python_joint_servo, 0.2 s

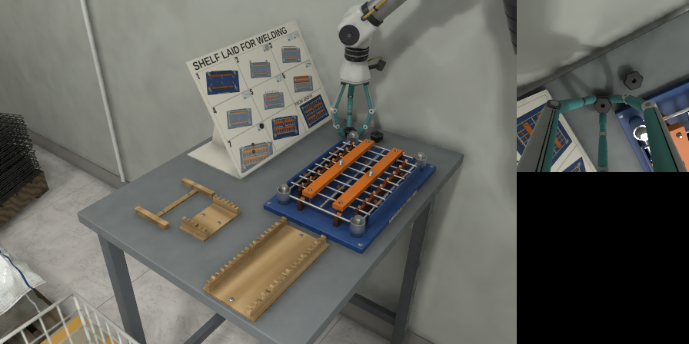R joints 62 123 -111 95 106 -45 -108, -5 -786 22, 0 0 -100, 34 94 0, 31, tips 0 -22 202, 19 11 202, -19 11 202. Torso joints 434. Base. Camera 522 266 640, -20 -81 -55, -96 26 -3
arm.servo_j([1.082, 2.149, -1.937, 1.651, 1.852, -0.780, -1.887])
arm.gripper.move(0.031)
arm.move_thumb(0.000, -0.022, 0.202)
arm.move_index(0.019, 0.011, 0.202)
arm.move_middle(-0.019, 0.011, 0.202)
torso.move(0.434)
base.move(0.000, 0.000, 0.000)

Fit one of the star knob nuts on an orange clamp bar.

arm.servo_j([1.079, 2.154, -1.929, 1.655, 1.852, -0.786, -1.886])
arm.gripper.move(0.016)
arm.move_thumb(0.000, -0.016, 0.201)
arm.move_index(0.013, 0.007, 0.201)
arm.move_middle(-0.014, 0.007, 0.201)
